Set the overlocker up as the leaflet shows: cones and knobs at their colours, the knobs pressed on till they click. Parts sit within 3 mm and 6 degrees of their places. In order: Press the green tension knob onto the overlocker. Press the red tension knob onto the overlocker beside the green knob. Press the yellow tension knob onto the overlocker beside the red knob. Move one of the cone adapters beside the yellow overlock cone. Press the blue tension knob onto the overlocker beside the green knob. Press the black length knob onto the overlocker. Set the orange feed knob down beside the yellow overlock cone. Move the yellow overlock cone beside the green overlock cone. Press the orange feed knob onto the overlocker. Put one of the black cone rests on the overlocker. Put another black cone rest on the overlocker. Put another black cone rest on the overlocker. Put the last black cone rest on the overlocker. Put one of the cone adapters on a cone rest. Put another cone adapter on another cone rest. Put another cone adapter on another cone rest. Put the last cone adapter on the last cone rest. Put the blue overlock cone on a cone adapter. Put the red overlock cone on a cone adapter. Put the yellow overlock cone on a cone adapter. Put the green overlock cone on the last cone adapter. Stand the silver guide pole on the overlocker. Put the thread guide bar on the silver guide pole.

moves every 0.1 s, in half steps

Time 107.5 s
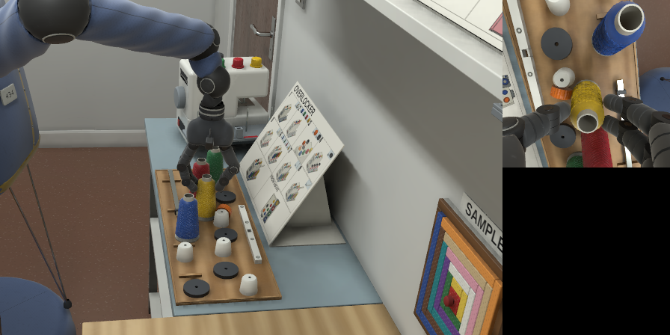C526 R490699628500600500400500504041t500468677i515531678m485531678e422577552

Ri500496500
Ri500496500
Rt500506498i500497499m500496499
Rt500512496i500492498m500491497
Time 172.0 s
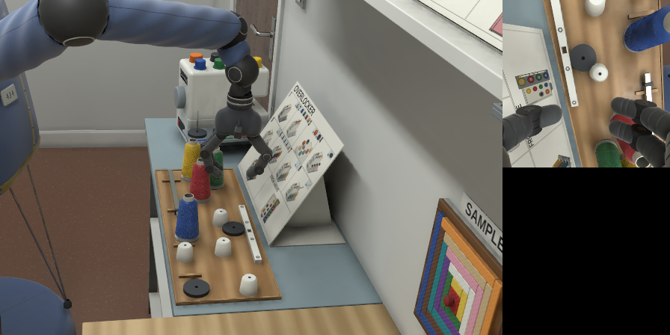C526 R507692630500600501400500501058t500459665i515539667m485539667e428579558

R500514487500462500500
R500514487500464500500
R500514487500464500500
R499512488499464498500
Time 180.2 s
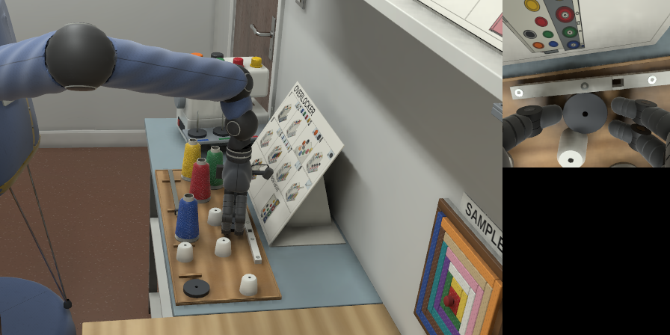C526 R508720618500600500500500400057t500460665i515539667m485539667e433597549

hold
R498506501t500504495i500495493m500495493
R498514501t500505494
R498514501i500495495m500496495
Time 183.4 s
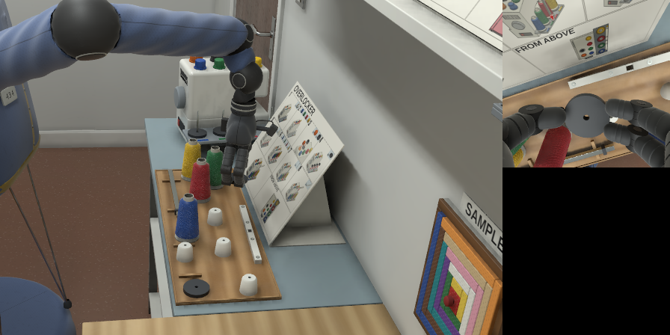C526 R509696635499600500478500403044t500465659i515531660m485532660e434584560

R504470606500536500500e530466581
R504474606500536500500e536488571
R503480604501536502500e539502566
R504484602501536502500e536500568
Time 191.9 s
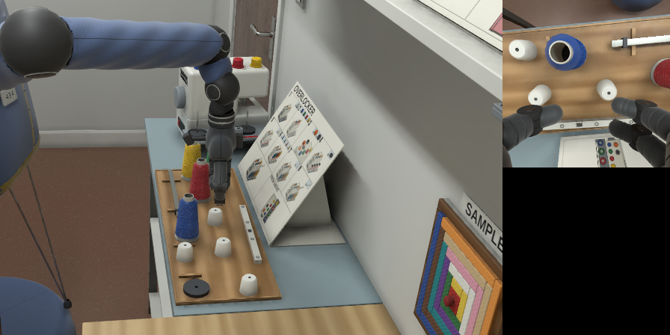C526 R498697609504600501500499600057t500460666i515539667m485539667e417588539

R485524407498538501500e462532448
R484524406498538501500
R486524404498536501500
R486526401498536504500
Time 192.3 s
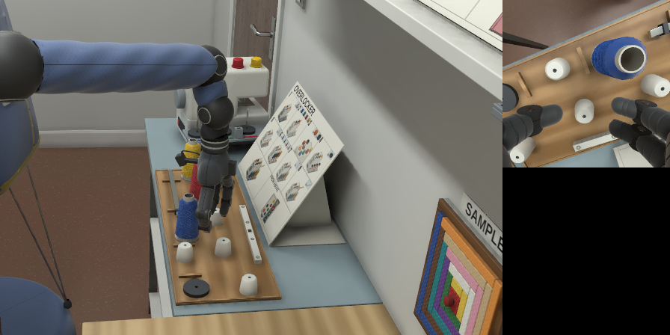C526 R495703588503600501527499596057t500460666i515539667m485539667e408596527

R485526400498538504500e461534457
R485526400498536501500e458532459
R485524397498534501500e458538459
R485524400498534501500e460538462
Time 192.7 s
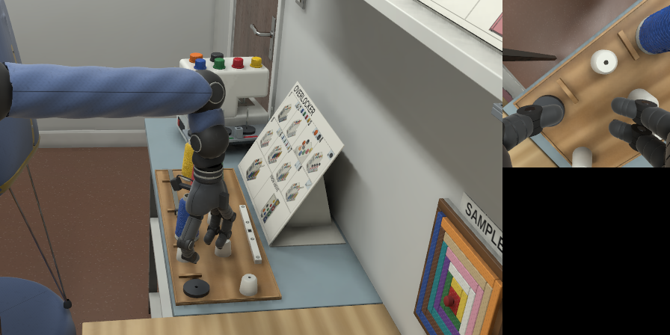C526 R492709565501600501552499585057t500460666i515539667m485539667e398603518

R485524407498530501500e465534469
R487518426498522501500e471526477
R492512448498516501500
R495504474
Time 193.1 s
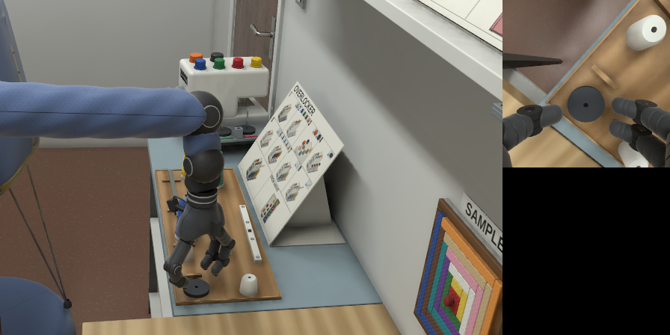C526 R490713551500600501564499577057t500460666i515539667m485539667e391609512

hold
hold
hold
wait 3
R498496504
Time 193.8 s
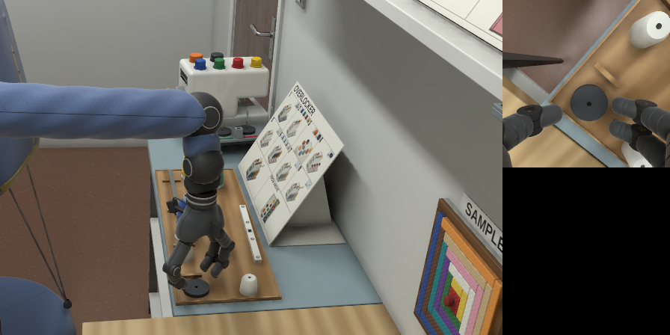C526 R490713550500600500565500576057t500460666i515539667m485539667e391609512

hold
hold
hold
R499512506499496498500
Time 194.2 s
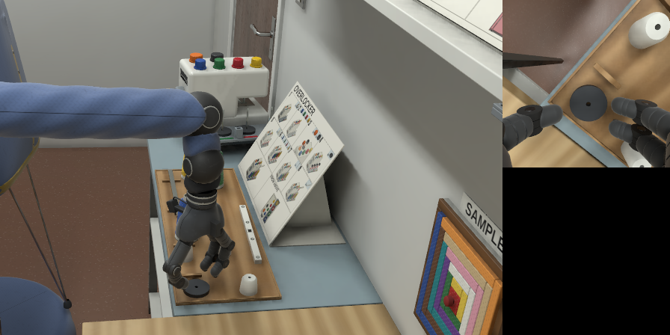C526 R490713550500600500564500577057t500460666i515539667m485539667e391609512

R499528508499490498500
R498532507500492500500
R498524501
R498512501
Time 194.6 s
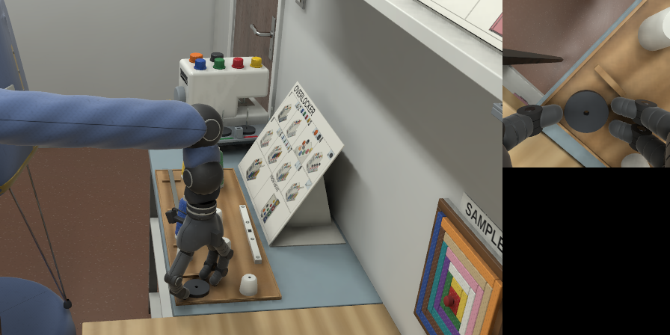C526 R490720551500600500561500579057t500460665i515539667m485539667e392612512

hold
hold
R497508502t500502498i500496494m500495494
R497514502t500505493m500495493
R497516502i500496495m500495495
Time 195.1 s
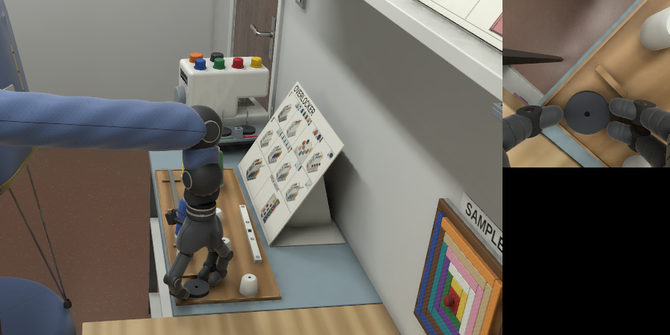C526 R490721551500600499561500579051t500462662i515535662m485535662e393612512

Ri500497498m500497498
R498506501t500500502i500501500m500501500
Rt500505503i500496499m500495499
Rt500514500i500490497m500490497
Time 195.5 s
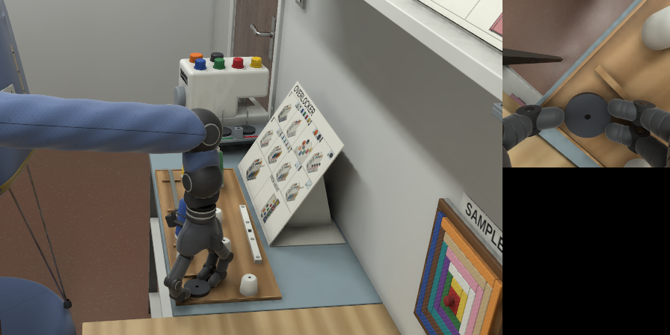C526 R490722551500600500561500579048t500463659i515534660m485533660e393613512

R498500504t500517498i500487496m500487496e500498500
R498482504t500513499i500491498m500491497e498492501
R499456506502498499500t500510495e493486501
R500426510502488499500m500491497e491474505
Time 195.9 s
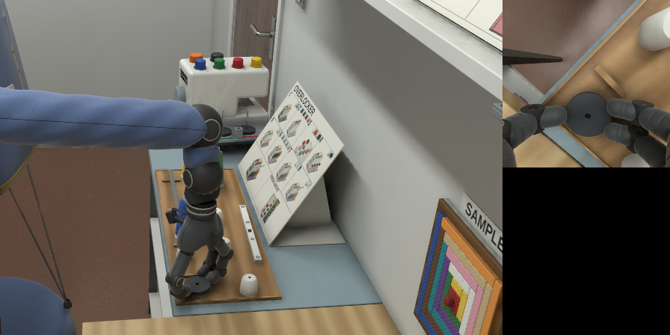C526 R491718551500600500561500580045t500466662i515533660m485532660e392610512

R500408520500478500500t500509494m500492497
R506408543498470501500t500508496i500492498m500492498
R514416566498464501500e527448535
R517432580498462501500i500493498m500493498e533428548
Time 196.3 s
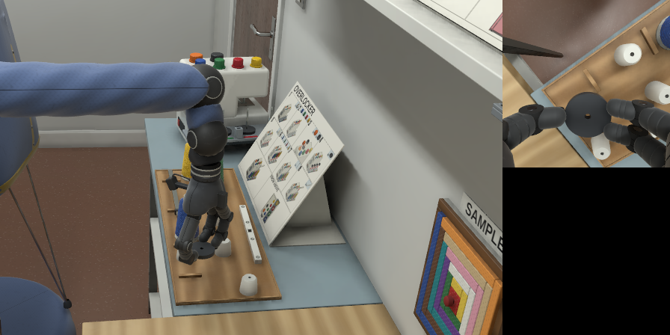C526 R492700559501600500542500591045t500465660i515532660m485532660e394601517

R518444588500462500500t500508497e534430552
R516456589500462500500t500507497i500494498m500494498e537450547
R518466588500462500500e540466545
R518472588500462500500e542472543
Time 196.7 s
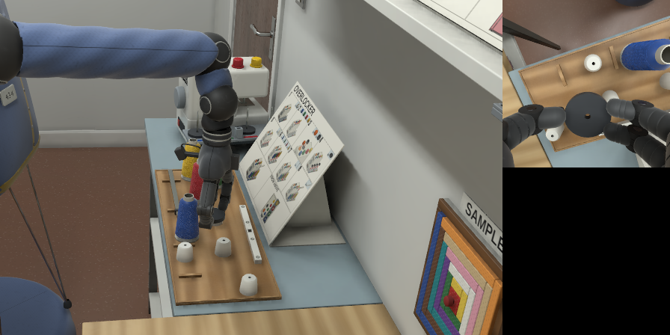C526 R496690578501600499515501599045t500465660i515532660m485532660e402588528

R516476589502462499500m500495498e542476543
R516478589502462499500t500507497i500495498e539476543
R517480586502462499500e541478546
R517480586502462499500
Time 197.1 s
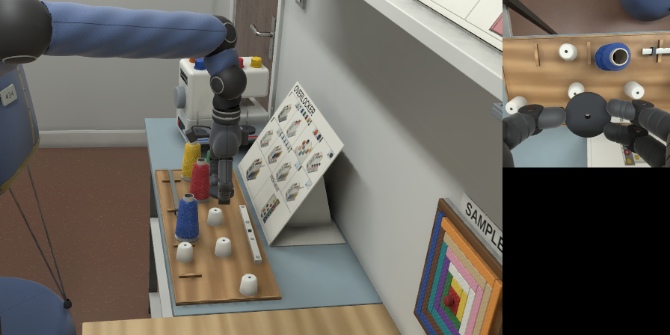C526 R501686597501600499486501599045t500465659i515532660m485532660e410581538

R516480584500462500500
R516480582500462500500
R517480583502462499500e534480550
R516482582502462499500e531480549
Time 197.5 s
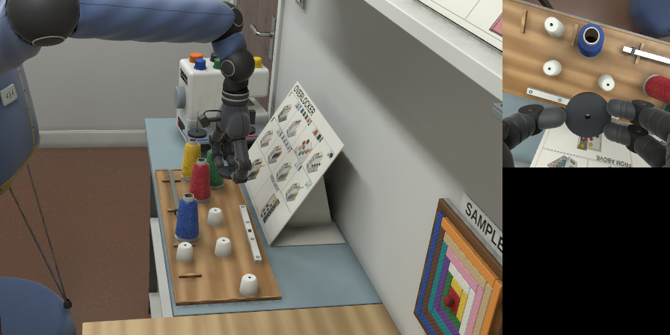C526 R505683614502600499459501591045t500465659i515533660m485532660e419576550

R516482582502462499500e531482552
R516482582502462499500
R515482580502462499500
R513482579502462499500
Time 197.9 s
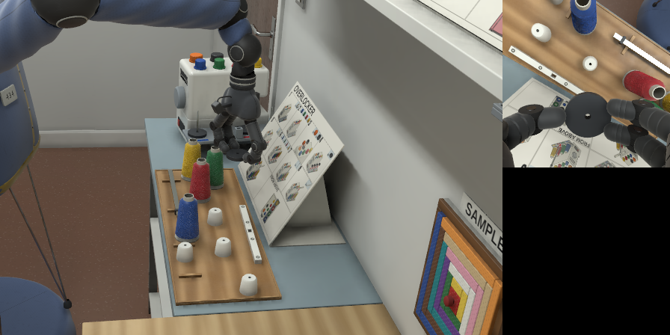C526 R509679632502600500434501575045t500465659i515533660m485532660e425571562

R516482579502462499500e529484556
R517480580502462499500
R515480580500462497500
R515482580500462497500
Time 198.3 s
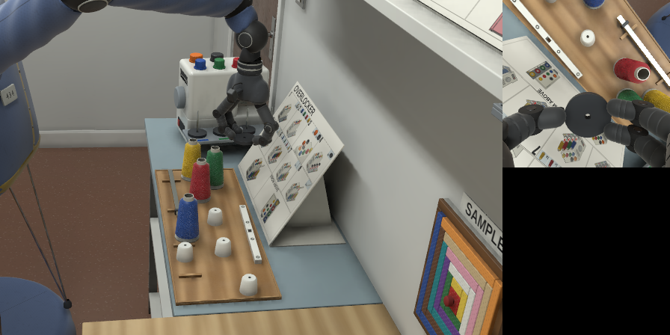C526 R513676648503600501416502554045t500465659i515533660m485532660e431567575

R515482580502462499500
R515482580502462499500
R516482579502462499500
R515482580502462499500
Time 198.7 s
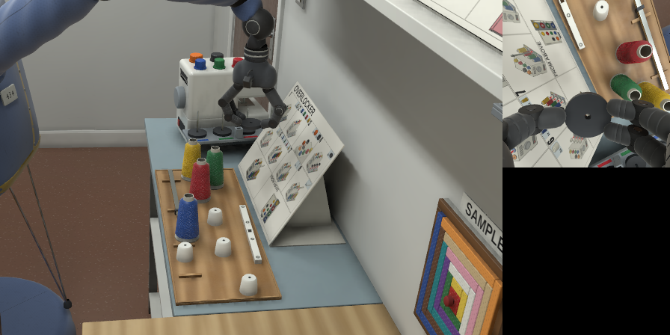C526 R516673663503600502405502531045t500465659i515533660m485532660e436565588

R516482582502462499500
R516482582502462499500
R514482583500462500500
R514482583502462499500
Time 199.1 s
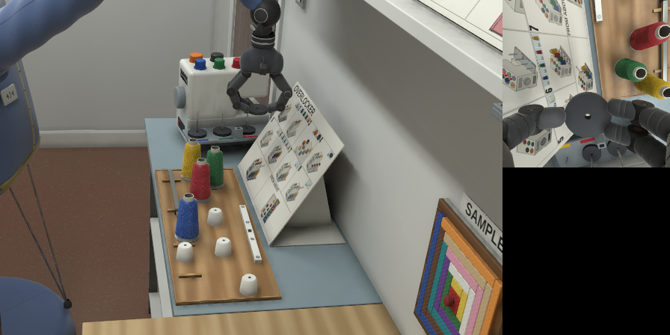C526 R521669683502600503400502499045t500465659i515533660m485532660e440563604

R516482584502462499500
R517482583502464499500
R518482588502464499500
R516484589502462499500e506498592
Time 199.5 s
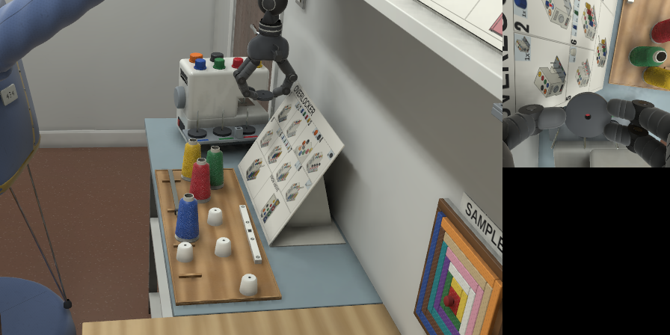C526 R525665701501600504404502471045t500465659i515533660m485532660e442561622

R518488590502462499500e504500596
R517496593502462499500
R519506595502462499500
R520522594502462499500
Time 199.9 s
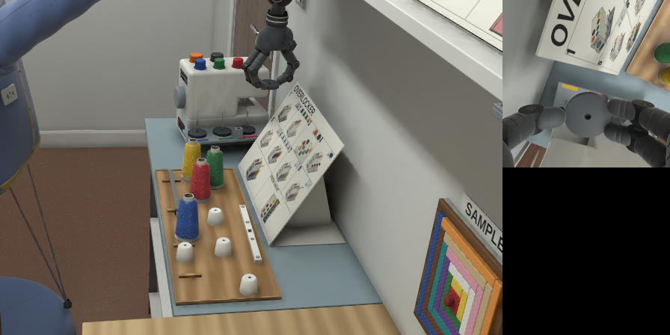C526 R529665720499600504417502445045t500465659i515533660m485532660e443562644

R518538588503462498500
R511562573503462498500
R508578552502466499500
R505574529502472499500
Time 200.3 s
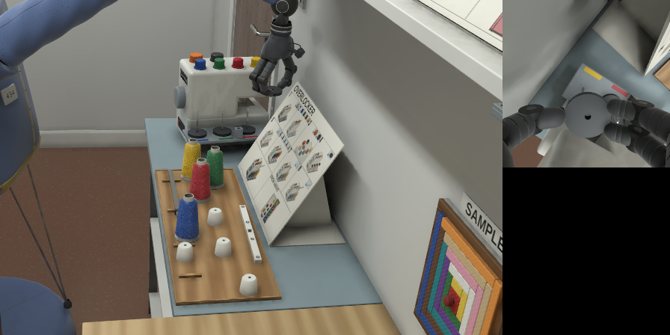C526 R533677736498600504435502424045t500465659i515533660m485532660e447570659

R503556513502480496500
R498530501502490496500
hold
hold
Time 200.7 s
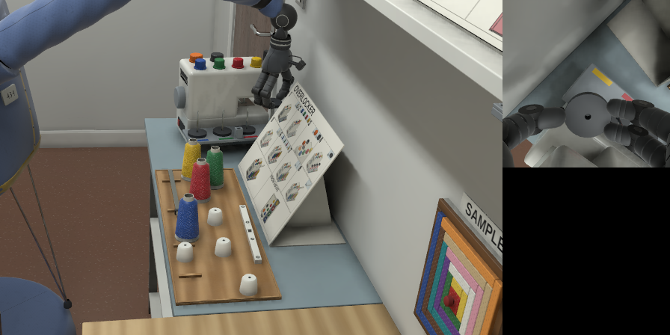C526 R533685737499600505443503418045t500465659i515533660m485532660e449574659

hold
hold
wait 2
R497500500
hold
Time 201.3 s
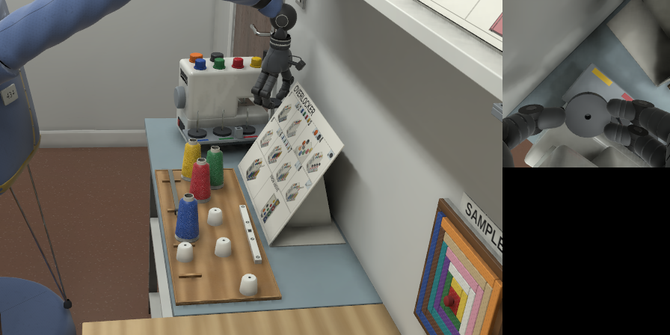C526 R533686737499600505443504418045t500465659i515533660m485532660e449574659

hold
hold
R498500501
R500504503
R500506503
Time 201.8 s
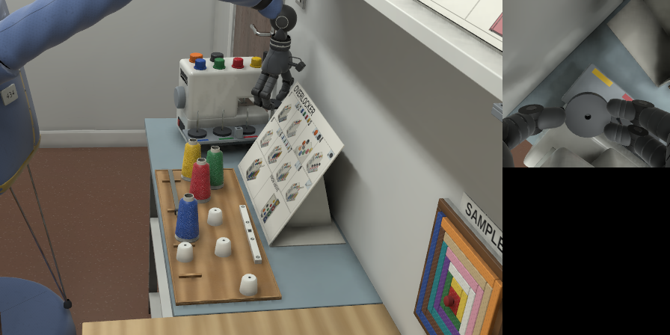C526 R533686737499600505443504418045t500465659i515533660m485532660e450574659

R498508501
R498510501
R497510502
R498506501
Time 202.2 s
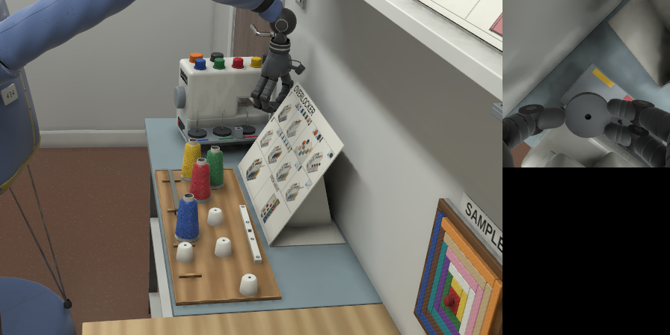C526 R533689737499600505443504418045t500465659i515533660m485532660e450575659

R500494500t500508497i500494499m500493499
hold
hold
hold
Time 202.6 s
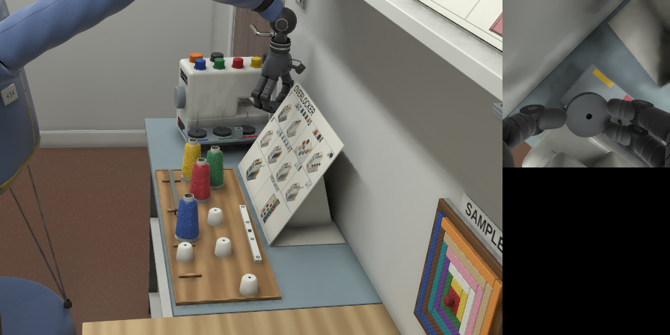C526 R534688737499600505443504418044t500467658i515532661m485533661e450575659

hold
hold
R497510500504500502500t500503499i500496499m500495498
R496522498508498504500t500501500i500498499m500496498
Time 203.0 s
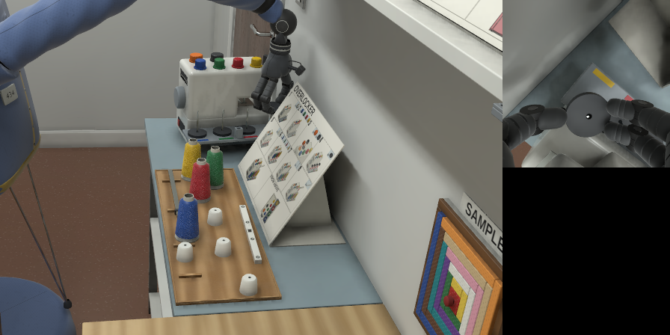C526 R533690737498600507443505418044t500466658i515532661m485532661e451576657

R496530498511498507500m500497498
R497534500512500506500t500501501
R497538500t500504499
R497536500t500505499i500498500m500496499
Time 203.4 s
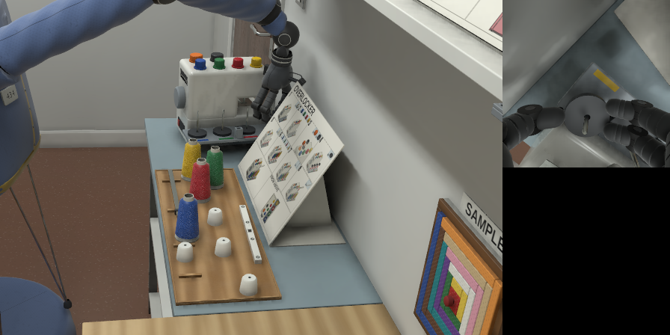C526 R533697737495599513443508418045t500464659i515531660m485532660e455581651

R495538504t500507498i500497500
R495536504i500497499
R497530502t500506497m500495498
R497522500
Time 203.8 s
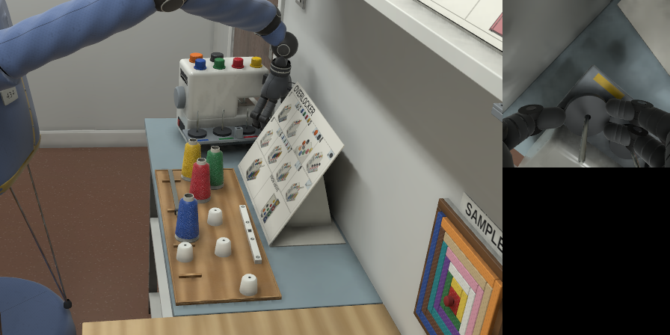C526 R533704737495599513443508418044t500465658i515531660m485532660e458585650

R497512500
hold
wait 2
Rt500505499i500498500m500496499
R498496501t500502500i500499500m500499500
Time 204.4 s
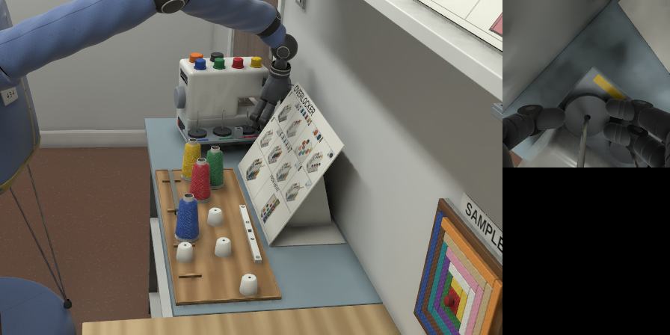C526 R533705737495599513443508418044t500465658i515531660m485531660e458586650

R498494501t500499501i500501500m500501500
R497492502t500498503i500502500m500502500
R496488501t500498505i500504502m500504502
R497484500t500495508i500504504m500505504
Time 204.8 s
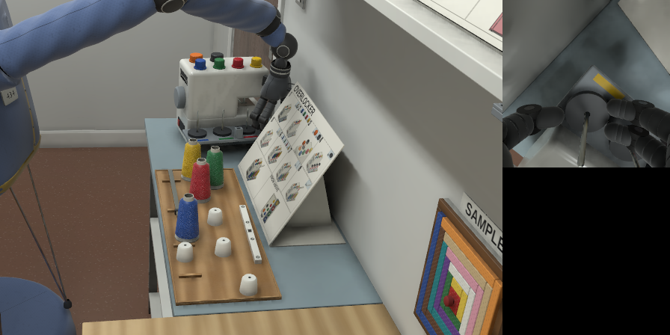C526 R533704737495599513443508418048t500463660i515533660m485533660e458585650

R498480501t500498503i500506506m500505506
R500474503t500499501i500504505
R497466502m500502503
R497458502
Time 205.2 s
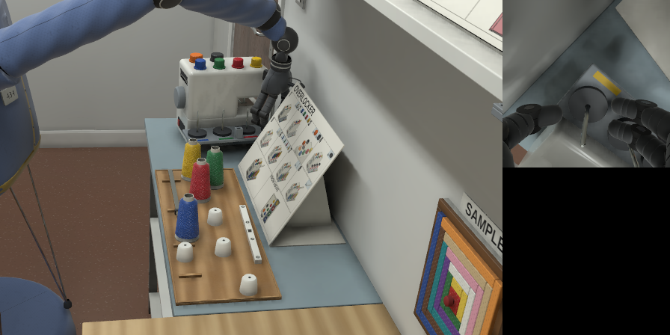C526 R533699737495599513443508418057t500460665i515539667m485539666e456583650

R498452501
R498450501
R496458495
R494464487498502501500
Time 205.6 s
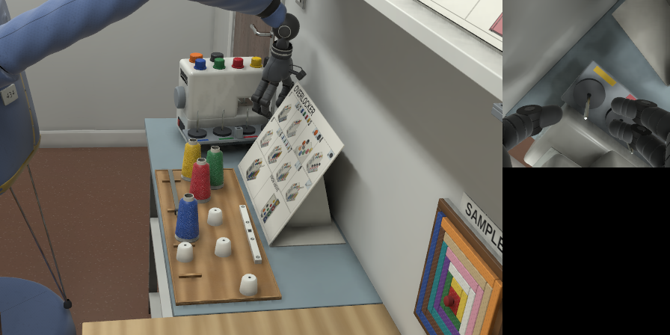C526 R533689737495599513443508418057t500460665i515539667m485539667e453578650

R489458473498504501500
R485452461499506498500
R483458450499508498500
R481474446498506501500
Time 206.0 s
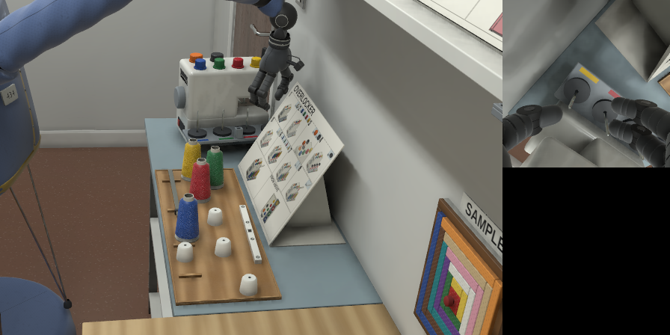C526 R530681729497599513439508421057t500460665i515539667m485539667e450571642

R484484457498504501500
R489488473498504501500
R494494489
hold
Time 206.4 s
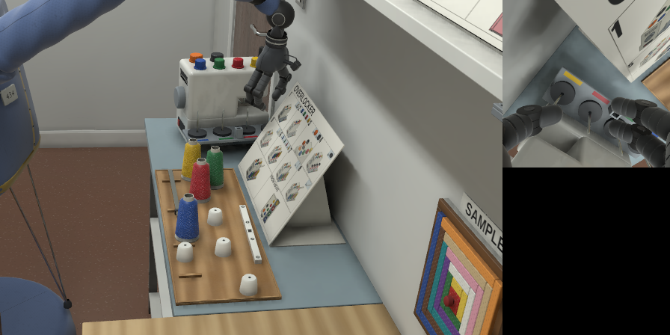C526 R528678722496599512437507422057t500460665i515539667m485539667e448568635

hold
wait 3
R497498502
hold
R498496504
